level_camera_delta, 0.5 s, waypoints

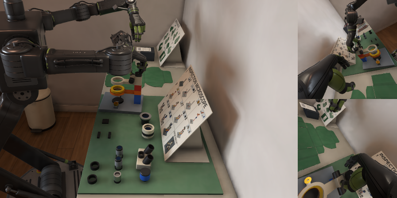R -32 564 1142, -1 100 2, 82 0 57, 45, tips 15 17 125, 24 75 125, 6 78 125, -10 41 63, -22 40 57. L -50 465 1368, 7 98 -17, -38 18 91, 51, tips 15 -14 124, 24 -80 125, 6 -80 125, -10 -41 66, -21 -39 59. Base. Camera 778, 3 54 84, 100 -6 0

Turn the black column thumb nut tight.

R513501486496471498498t500501500i500501500m500499500r500500502l500500502 L500500500500500500501t500500500i500500500m500500500r500500500l501500500 B500500500
